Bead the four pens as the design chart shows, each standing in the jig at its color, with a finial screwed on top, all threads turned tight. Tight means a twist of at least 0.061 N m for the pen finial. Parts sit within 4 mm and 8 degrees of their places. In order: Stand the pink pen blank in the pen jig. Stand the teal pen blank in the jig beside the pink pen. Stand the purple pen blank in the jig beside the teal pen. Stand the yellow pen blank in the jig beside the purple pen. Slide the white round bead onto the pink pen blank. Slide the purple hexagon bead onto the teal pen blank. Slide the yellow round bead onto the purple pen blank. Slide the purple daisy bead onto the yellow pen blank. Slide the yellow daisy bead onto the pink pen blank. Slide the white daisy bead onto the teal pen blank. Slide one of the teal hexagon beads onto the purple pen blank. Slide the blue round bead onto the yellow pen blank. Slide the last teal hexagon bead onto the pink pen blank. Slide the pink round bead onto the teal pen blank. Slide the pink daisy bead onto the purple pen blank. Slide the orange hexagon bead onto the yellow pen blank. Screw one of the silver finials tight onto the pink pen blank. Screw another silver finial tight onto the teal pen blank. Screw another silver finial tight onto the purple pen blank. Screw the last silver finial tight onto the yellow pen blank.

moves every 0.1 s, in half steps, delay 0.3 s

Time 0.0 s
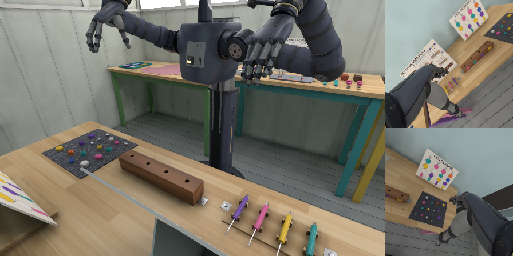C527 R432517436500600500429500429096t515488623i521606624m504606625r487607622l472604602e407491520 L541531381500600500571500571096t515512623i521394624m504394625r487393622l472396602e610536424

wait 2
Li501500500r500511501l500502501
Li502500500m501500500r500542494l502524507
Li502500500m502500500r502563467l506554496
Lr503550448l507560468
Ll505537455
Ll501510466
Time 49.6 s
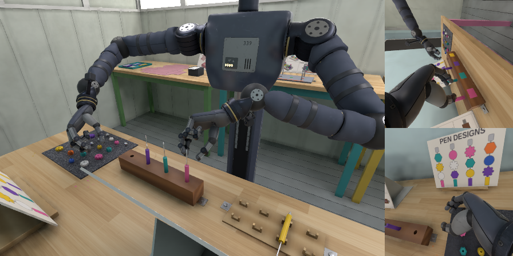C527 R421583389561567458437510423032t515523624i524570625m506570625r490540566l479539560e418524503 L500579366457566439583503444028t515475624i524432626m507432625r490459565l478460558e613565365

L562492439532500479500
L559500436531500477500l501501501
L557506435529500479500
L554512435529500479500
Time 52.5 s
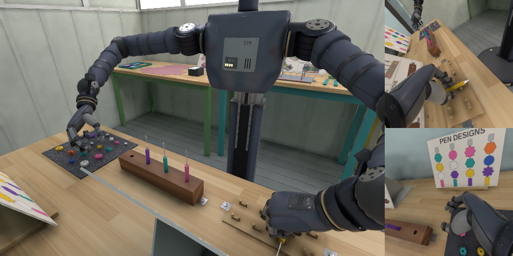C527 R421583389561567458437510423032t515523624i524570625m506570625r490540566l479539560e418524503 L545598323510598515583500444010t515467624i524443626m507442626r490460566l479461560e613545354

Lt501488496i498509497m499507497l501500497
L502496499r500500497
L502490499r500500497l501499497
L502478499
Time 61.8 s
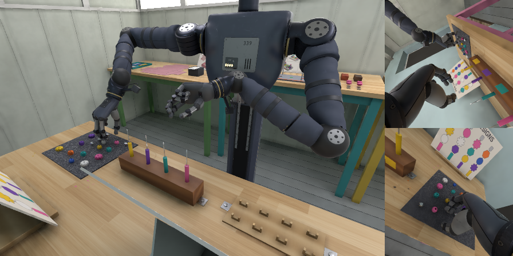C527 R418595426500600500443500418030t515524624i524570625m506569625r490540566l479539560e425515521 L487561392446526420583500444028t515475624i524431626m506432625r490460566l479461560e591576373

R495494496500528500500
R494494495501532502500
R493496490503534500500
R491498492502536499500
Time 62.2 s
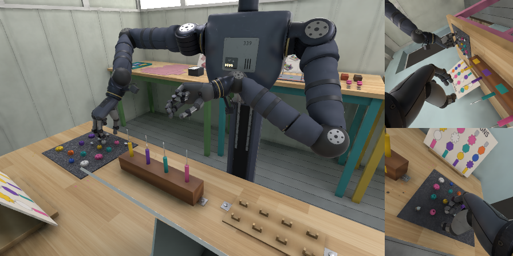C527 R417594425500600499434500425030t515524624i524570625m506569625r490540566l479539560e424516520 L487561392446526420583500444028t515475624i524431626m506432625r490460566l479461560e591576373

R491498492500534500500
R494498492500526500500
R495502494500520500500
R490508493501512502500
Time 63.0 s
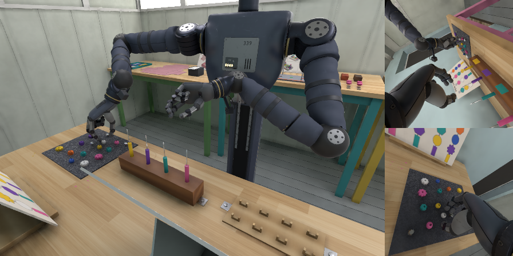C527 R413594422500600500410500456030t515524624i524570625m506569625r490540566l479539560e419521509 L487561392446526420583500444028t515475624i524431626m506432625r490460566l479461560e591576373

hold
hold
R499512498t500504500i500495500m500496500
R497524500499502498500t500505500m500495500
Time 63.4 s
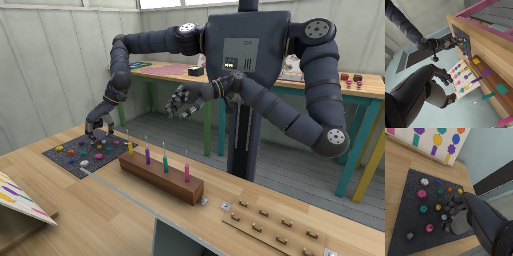C527 R413595421500600500410500456030t515524624i524570625m506569625r490540566l479539560e419522508 L487561392446526420583500444028t515475624i524431626m506432625r490460566l479461560e591576373

R497522500t500505500i500494500m500495500
R500512500t500505500i500494500m500495500
R500506500t500504500i500494500m500495500
Rt500505500i500494500m500495500
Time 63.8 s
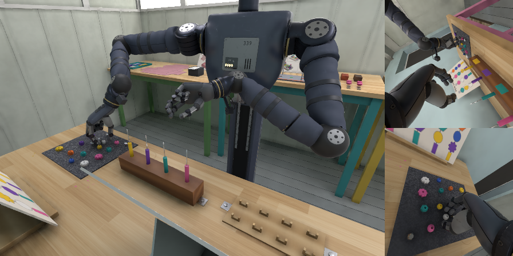C527 R412598421501600500410501457022t515528624i524565626m506565625r490540566l479539560e419523507 L487561392446526420583500444028t515475624i524431626m506432625r490460566l479461560e591576373

Rt500505500i500494500m500495500
Rt500506500i500494500m500495500 L500500500
Rt500501499i500498499
Rt500507498i499497499m500499499r500500499l500500499
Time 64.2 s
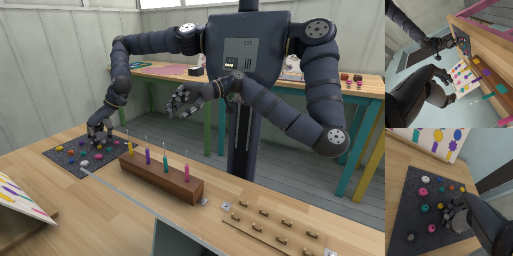C527 R412599421501600500410500457012t515532625i524558626m506559626r490540566l479539560e419523507 L487561392446526420583500444028t515475624i524431626m506432625r490460566l479461560e591576373

R500500500t501512496i498496498m500498498r500500497l500500498
R501492502t501514496i498495498m500497498l500500497
R500476500i499494498m500495498r500500497
R503460498500498500500t502511497r500500497l501500497
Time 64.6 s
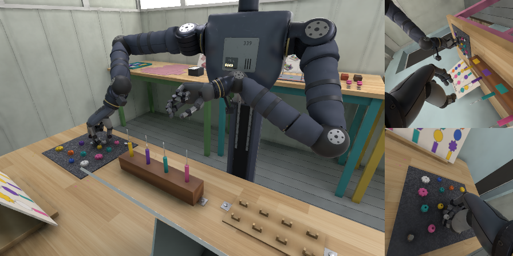C527 R412599421501600500410501457009t515532625i524556626m506557626r490540566l479539559e419523507 L487561392446526420583500444028t515475624i524431626m506432625r490460566l479461560e591576373

R514444489500494500500i499493498r500500497
R529434476500490500500r500500497l501501498
R546434461500488500500r500500497l500500498
R559440451500488500500
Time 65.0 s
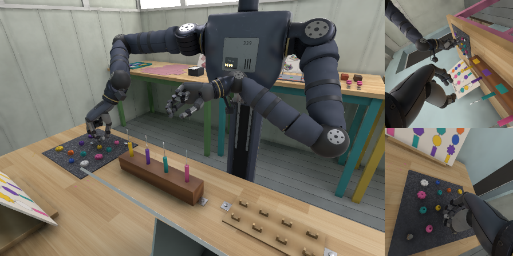C527 R412594421501600500410501456008t514535624i524556626m506558626r490540562l479539556e419522508 L487561392446526420583500444028t515475624i524431626m506432625r490460566l479461560e591576373

R563444448500486500500r500501498l500500498e484502442
R565444447500486500500
R565442447500486500500
R567446446500486500500r499501499l500501499
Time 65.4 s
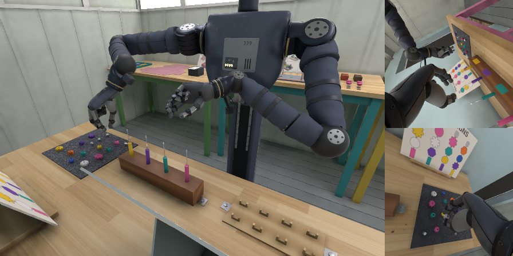C527 R424578412500600499415500448007t515534624i525556626m506557626r491540559l479539553e417522503 L487561392446526420583500444028t515475624i524431626m506432625r490460566l479461560e591576373

R568452444500486500500
R571462442502488499500
R575474440500488500500t503511497m500495497r500501499l500501499
R576486438500486500500
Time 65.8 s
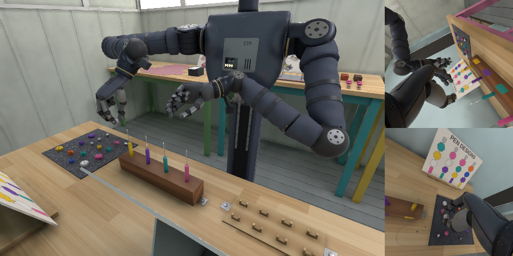C527 R439566400500600499421500439007t515534624i525556626m506557626r490541557l479540552e415522487 L487561392446526420583500444028t515475624i524431626m506432625r490460566l479461560e591576373

R577496436500486500500
R577500436500486500500r500501499
R578502437500486500500
R578502437500486500500
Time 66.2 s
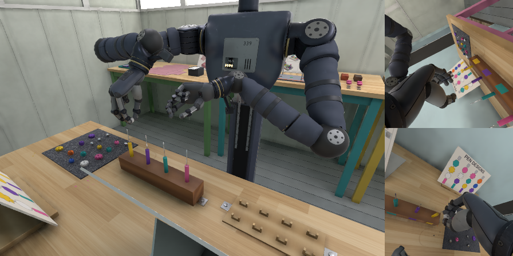C527 R455561386500600500428500431007t516534625i525556626m507557625r490542556l478541551e416523464 L487561392446526420583500444028t515475624i524431626m506432625r490460566l479461560e591576373

R578500437499486498500
R578500437499488498500
R571502442498488501500
R565502447498488501500
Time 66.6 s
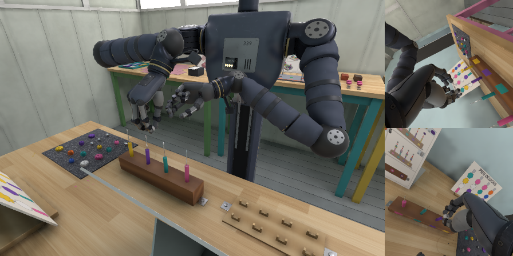C527 R473562372500600501435501424007t516534625i525556626m507557625r490543556l478541551e424524443 L487561392446526420583500444028t515475624i524431626m506432625r490460566l479461560e591576373

R555500457499492498500
R545500467499494498500
R532500476
R520500483t501511497i498493497m499496499
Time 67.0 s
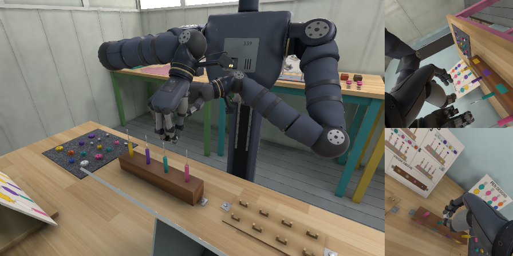C527 R488562360500600500442500418007t516534625i525556626m507557625r490543556l478541551e435523427 L487561392446526420583500444028t515475624i524431626m506432625r490460566l479461560e591576373

R511500492
hold
hold
hold
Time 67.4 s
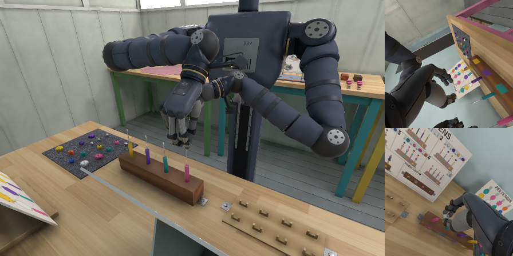C527 R495562355500600500444500417007t515534625i524556626m506557625r490543556l478541551e441523421 L487561392446526420583500444028t515475624i524431626m506432625r490460566l479461560e591576373

hold
R499506498
R496512498501502502500
R496512498
R500510500
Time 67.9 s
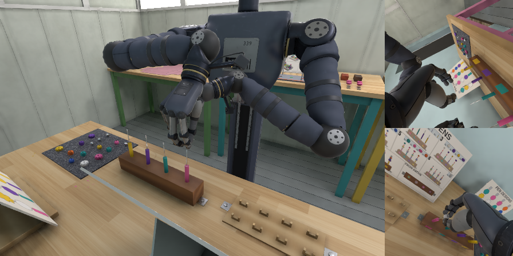C527 R495562355500600500444500417007t515534625i524556626m506557625r490543556l478541551e442523420 L487561392446526420583500444028t515475624i524431626m506432625r490460566l479461560e591576373

R501508502
R500508500
R500510500
R500512500
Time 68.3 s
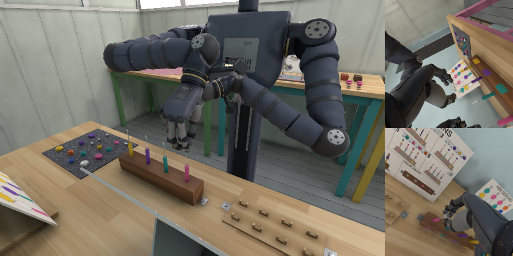C527 R494564354500600500443500418007t515534625i524556626m506557625r490543556l478541551e442524420 L487561392446526420583500444028t515475624i524431626m506432625r490460566l479461560e591576373

R499514498
R499518498
R499520498
R499522498
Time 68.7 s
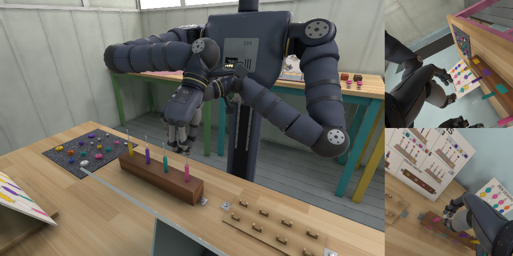C527 R495566354500600500443500418007t515534625i524556626m506557625r490543556l478541551e442525421 L487561392446526420583500444028t515475624i524431626m506432625r490460566l479461560e591576373

R499522498
R499520498
R499518498
R499514498
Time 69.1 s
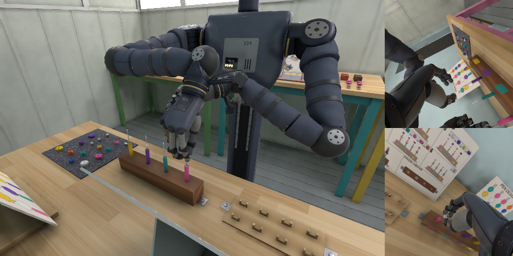C527 R494571354500600501443500418007t515534625i524556626m506557625r490543556l478541551e442527421 L487561392446526420583500444028t515475624i524431626m506432625r490460566l479461560e591576373

R500508500
hold
hold
hold
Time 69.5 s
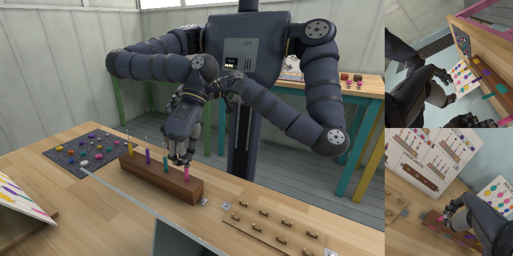C527 R494575353500600500443500418007t515534625i524556626m506557625r490543556l478541551e442529421 L487561392446526420583500444028t515475624i524431626m506432625r490460566l479461560e591576373

Rt501506499i499496499m500498499
R500500500t501500500i500499500m500499500
Rt500499500i500502500m500502500
R500498500t500498500i500503500m500503500
R500482500t500497500i500504500m500504500
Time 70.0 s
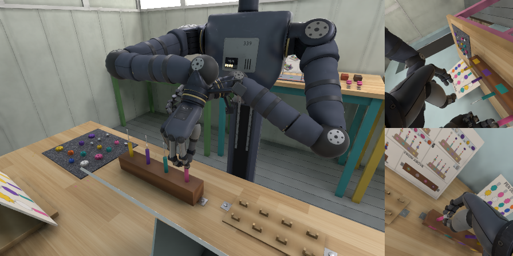C527 R494576354500600500443500418007t515534625i524556626m506557625r490543556l478541551e442529421 L487561392446526420583500444028t515475624i524431626m506432625r490460566l479461560e591576373

R498462501t500493500i500509500m500508500r500499502l500499501
R489444508t500491500i500512500m500511500r500497503l501497503
R475434516i499509500r500498506l501498505e478470517
R451450534t500497499r500499504e458484541
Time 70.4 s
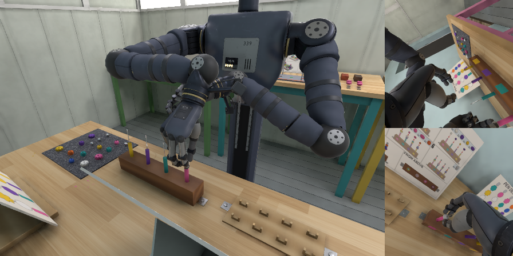C527 R494574353500600500443500418013t515531625i525559626m506560625r490543556l478541551e442528421 L487561392446526420583500444028t515475624i524431626m506432625r490460566l479461560e591576373

R427474549r500500503
R416492555m501500500r500500502l500500502
R416498555r500500502
R416500555r500500502l500500502
